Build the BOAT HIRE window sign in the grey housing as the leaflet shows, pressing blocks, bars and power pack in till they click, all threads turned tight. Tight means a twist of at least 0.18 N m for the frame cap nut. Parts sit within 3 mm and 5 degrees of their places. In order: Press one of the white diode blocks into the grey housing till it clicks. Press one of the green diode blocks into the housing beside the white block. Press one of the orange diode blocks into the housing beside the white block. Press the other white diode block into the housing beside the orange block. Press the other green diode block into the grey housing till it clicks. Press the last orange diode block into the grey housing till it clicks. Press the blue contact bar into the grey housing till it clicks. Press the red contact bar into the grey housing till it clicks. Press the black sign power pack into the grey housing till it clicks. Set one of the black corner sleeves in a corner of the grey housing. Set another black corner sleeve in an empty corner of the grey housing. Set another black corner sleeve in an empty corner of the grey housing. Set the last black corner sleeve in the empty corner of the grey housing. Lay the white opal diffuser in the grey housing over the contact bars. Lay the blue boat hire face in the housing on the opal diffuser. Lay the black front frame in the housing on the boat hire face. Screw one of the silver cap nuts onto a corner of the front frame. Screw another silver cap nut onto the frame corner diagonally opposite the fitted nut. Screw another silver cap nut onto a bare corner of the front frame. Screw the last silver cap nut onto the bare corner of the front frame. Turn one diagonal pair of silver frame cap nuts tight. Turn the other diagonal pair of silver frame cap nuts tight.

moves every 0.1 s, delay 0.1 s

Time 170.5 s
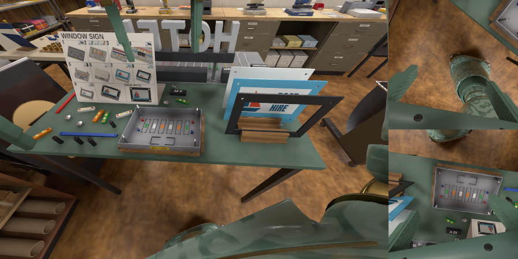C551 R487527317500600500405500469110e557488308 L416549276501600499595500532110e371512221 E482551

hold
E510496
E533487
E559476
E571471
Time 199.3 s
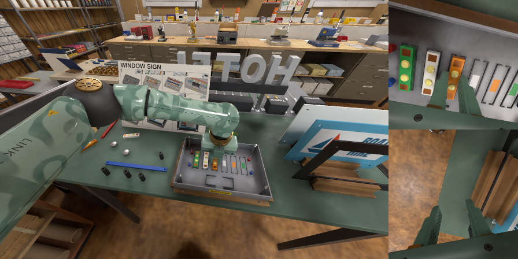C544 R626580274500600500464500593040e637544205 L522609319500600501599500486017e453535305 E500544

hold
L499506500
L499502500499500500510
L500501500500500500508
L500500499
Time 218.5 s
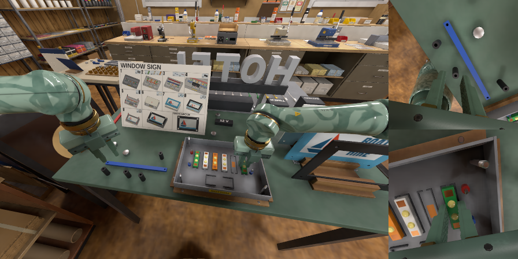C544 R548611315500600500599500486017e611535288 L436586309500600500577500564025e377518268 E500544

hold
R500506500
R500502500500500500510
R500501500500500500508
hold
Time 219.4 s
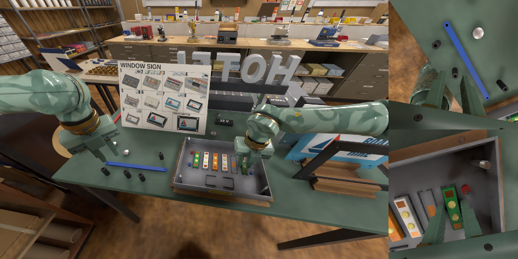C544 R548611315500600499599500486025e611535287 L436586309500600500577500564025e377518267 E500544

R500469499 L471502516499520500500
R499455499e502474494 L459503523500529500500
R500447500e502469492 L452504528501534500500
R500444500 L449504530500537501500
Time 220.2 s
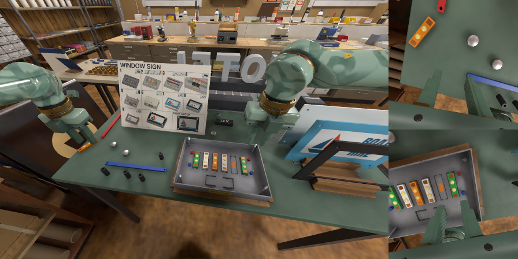C544 R548575315500600500599500486025e612516282 L403589328501600499599499488038e372529262 E500544

R502444499 L464518521501529501500
R513450498500504500500 L478522513501517501500
R526458496500508500500 L490521506
R541475494500513500500 L498512502
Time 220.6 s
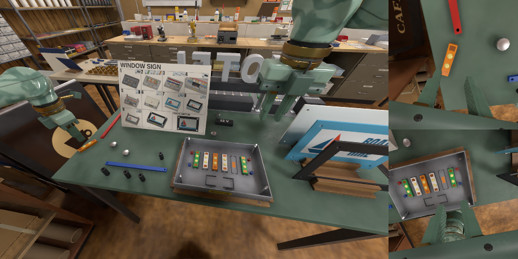C544 R550551314500600499599500484025e612505276 L388596337501600499586499450038e374534266 E500544

R552490494500517500500 L500504501
R557498493500519500500
R557500493500519499500
R555501493500518499500
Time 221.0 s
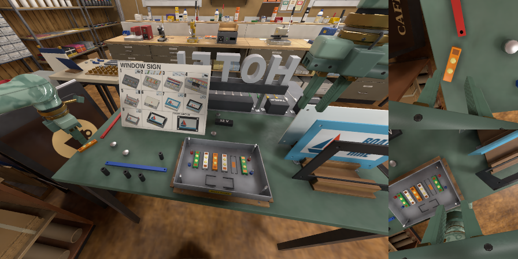C544 R570544312499600500592501462025e622507264 L387599338500600500586500449038e373535267 E500544

R552501493500517499500e518511472
R542501495499514499500
R530501496499510499500
R516502498
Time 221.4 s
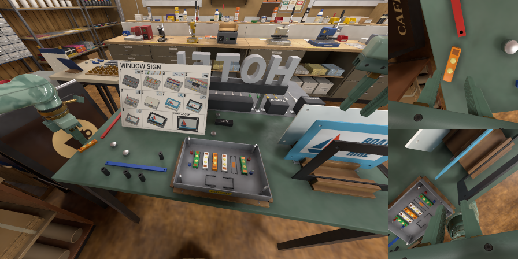C544 R591544310499600500580501441025e630512252 L387599338500600500586500449038e373535267 E500544

R506501500500502499500
R501500500
hold
L500501500500501500500
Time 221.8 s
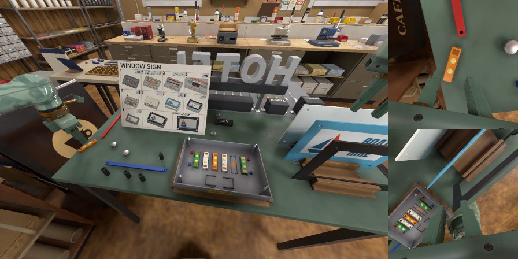C544 R596545309499600500577500437025e631513250 L387600338500600500586500449038e374535267 E500544

L499511503500503500500
L499521505500505499500
L499524504500504499500
L500521501
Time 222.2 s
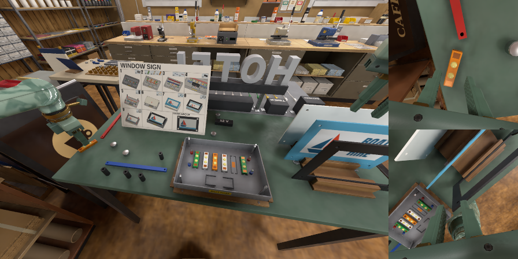C544 R596545309499600500577500437025e631513251 L387604340500600500584500446038e374537269 E500544

L500512499
L500504499500500500500
hold
L500499500500500500462
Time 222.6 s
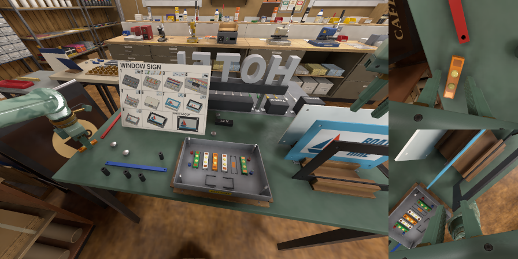C544 R596545309499600500577500437025e631513251 L387610340501600500583499445038e375540270 E500544

hold
hold
hold
hold
hold
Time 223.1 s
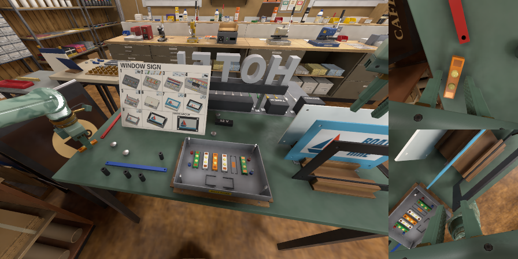C544 R596545309499600500577500437025e631513251 L387610340501600500583499445020e375540270 E500544

hold
hold
L500485500
L501470500e499486498
L507459498500501500500
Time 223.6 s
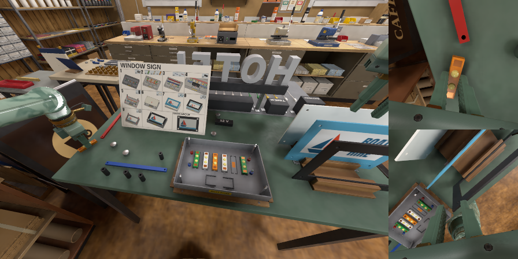C544 R596545309500600500577500437025e631513250 L387608340501600500583499445017e375539269 E500544

L516457497500504500500
L532468495500515500500
L547483493499526500500
L554493492499530500500
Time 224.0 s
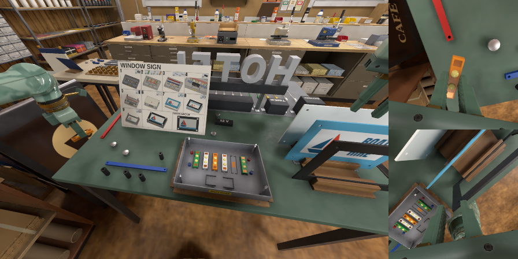C544 R596545309500600500577500437025e631513251 L394592339501600500577500436017e375532268 E500544

L556497492500530500500
L557499492500529499500
L557500491500529499500e516495520
L557500491500529499500
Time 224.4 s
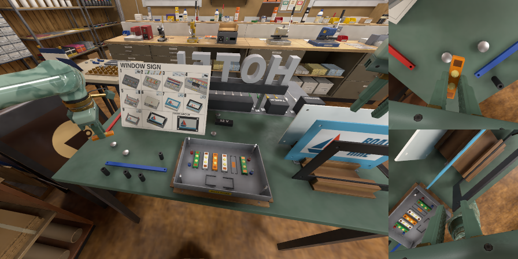C544 R596545309500600500577500437025e631513251 L418590335500600500542500409017e378531274 E500544

L556499491500528499500
L557499491500528499500
L556500491500528499500
L556500492500528500500
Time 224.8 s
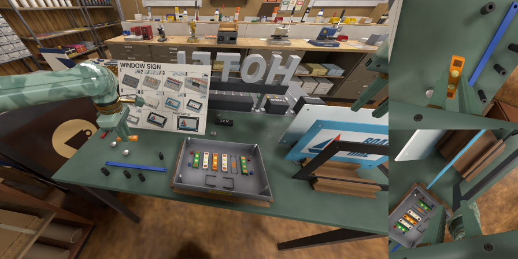C544 R596544309500600500577500437025e631513250 L443590331500600500500500400017e387530283 E500544

L556499492500528500500
L556499491500528499500
L556499491500528499500
L556499491500528499500
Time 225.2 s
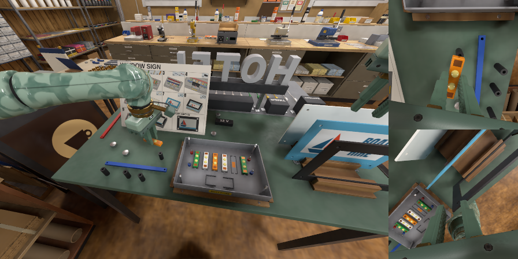C544 R596544309500600500577500437025e631513250 L467590327500600499458499409017e402530294 E500544

L556500491500528499500
L556499492501528499500
L556499492501528499500
L555499492501528500500
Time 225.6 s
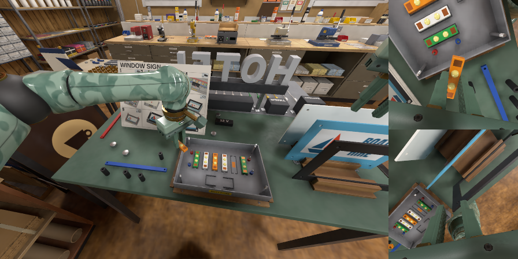C544 R596544309500600500577500437025e631513250 L492590323500600499424499435017e422532303 E500544

L555500491500528500500
L556500491500528499500
L556500492501528499500
L554503492501529499500
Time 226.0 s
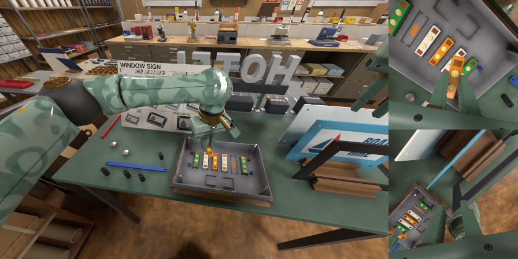C544 R596544309500600500577500437025e631513250 L516590319500600499404499473017e445536305 E500544

L550508493501529499500
L537520495501520500500
L522531497501509500500
L510532499
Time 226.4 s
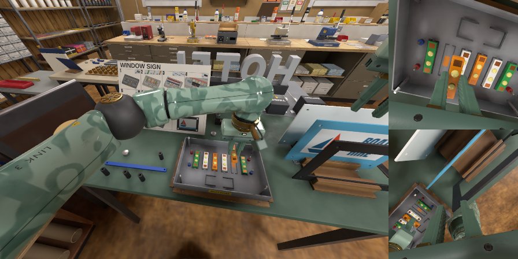C544 R596544309500600500577500437025e631513250 L537594316499600499401499512017e466543301 E500544

L502526500
L499515500500500499500
hold
L499500500
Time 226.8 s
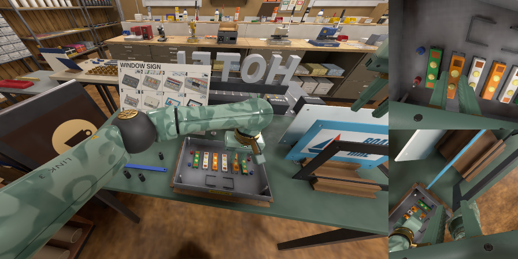C544 R596544309499600500577500437025e631513250 L540605316500600500401500515017e468550299 E500544

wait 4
L499500500
hold
L499499500
hold
hold
L500505499
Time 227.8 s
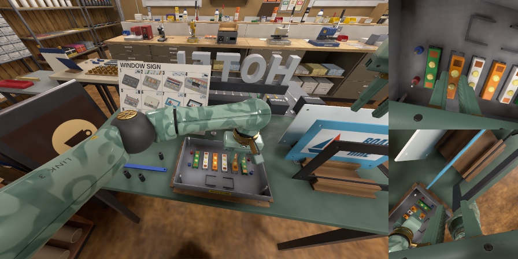C544 R596544309499600500577500437025e631513250 L539605316500600500401500515017e468550300 E500544

L500511498
L500512498
L500509499
L499509500
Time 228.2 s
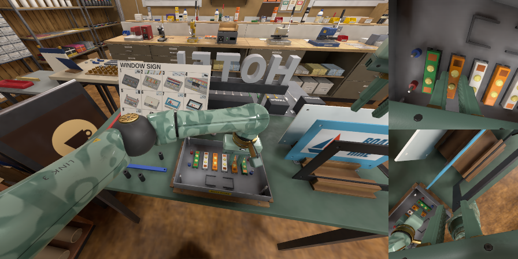C544 R596544309499600500577500437025e631513250 L540609316500600500401500515017e468553299 E500544

L499511499
L499512499
R500500501
hold
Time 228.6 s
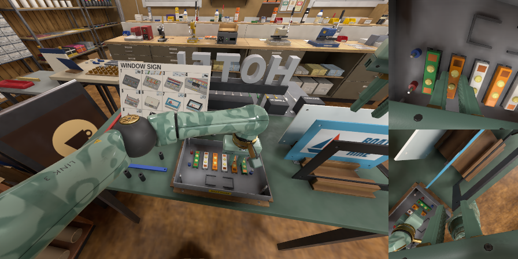C544 R596544309500600500577500437025e631513251 L540609316501600500401501515017e468553300 E500544

hold
L499507499
L499502499499500501510
L499501499500500501508
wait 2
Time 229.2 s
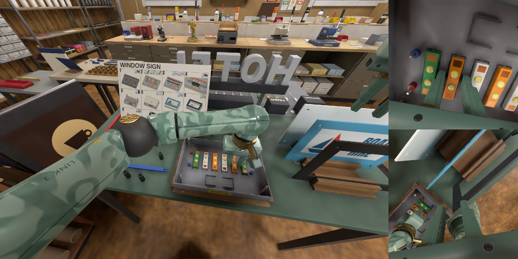C544 R596544309499600500577500437025e631513250 L539610315500600500401500515025e468553299 E500544

hold
hold
L500484500
L499468500
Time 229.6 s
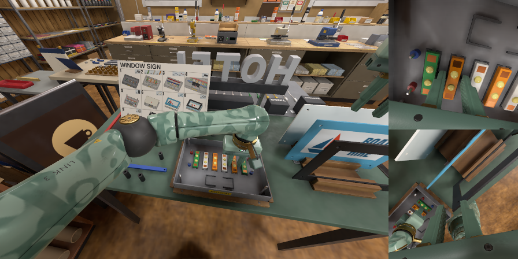C544 R596544309499600500577500437025e631513250 L539610316500600500401500515025e468553299 E500544

L492458500500498500500
L482458500499494500500
L466469499499484500500
L451484498500474500500
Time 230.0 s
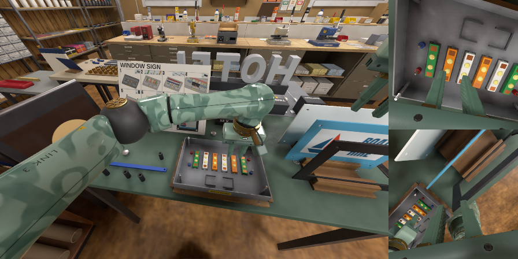C544 R596544309499600500577500437025e631513250 L536594316500600500401500511025e464543302 E500544

L442494497500470500500
L440499497499470500500
L441501497499471500500
L441500497499471501500
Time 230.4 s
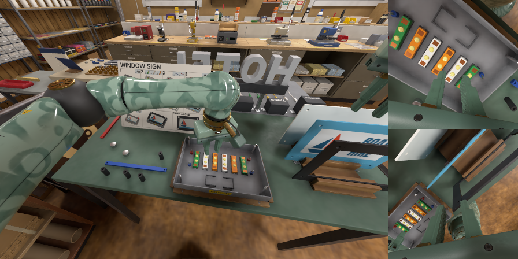C544 R596544309499600500577500437025e631513250 L513590315501600501405501470025e440535305 E500544

L440500497499471501500
L440501497499471500500
L440501497499471500500
L440501497499471501500
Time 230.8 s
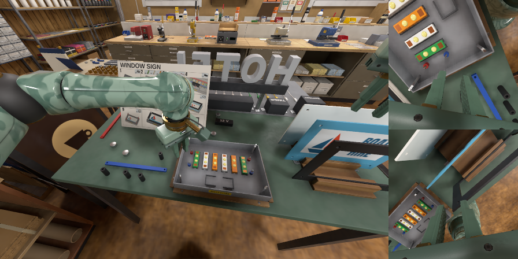C544 R596544309499600500577500437025e631513250 L488589314501600501426501433025e415531300 E500544

L441500498499471501500
L442500498499471501500
L446501497499472501500
L454503497500475501500
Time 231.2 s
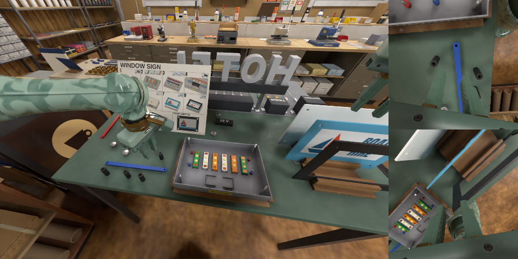C544 R596544309499600500577500437025e631513250 L462589314501600500461501408025e394529289 E500544

L466507498500483501500
L476510499499491501500
L488507499500496500500
L496502499500499500500
